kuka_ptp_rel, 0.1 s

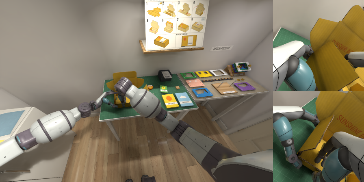R joints 46 14 -44 109 17 -103 45, 597 33 59, -27 -1 -96, 96 5 -27, 24, tips 22 36 153, 30 80 155, 5 80 154. L joints 52 53 -68 100 133 -3 -4, 658 89 48, 2 -92 -40, -100 -2 0, 119, tips 21 23 146, 30 -141 147, 6 -138 150. Torso joints 516. Base. Head -9 49. Camera 167 -12 686, 65 -10 -75, -15 -99 0

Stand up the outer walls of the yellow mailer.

R: PTP_REL {A1 0.19, A2 -0.07, A3 0.13, A4 0.43, A5 0.13, A6 -0.63, A7 0.04}
R: GRIP(27.8)
R: SET_thumb({thumb_x -0.2, thumb_y -3.1, thumb_z 1.0})
R: SET_index({index_x 0.0, index_y 3.1, index_z 0.0})
R: SET_middle({middle_x 0.0, middle_y 2.9, middle_z 0.0})
L: SET_thumb({thumb_x 0.0, thumb_y -5.0, thumb_z 1.1})
L: SET_index({index_x 0.0, index_y 3.6, index_z 0.9})
L: SET_middle({middle_x 0.0, middle_y 2.0, middle_z 0.0})
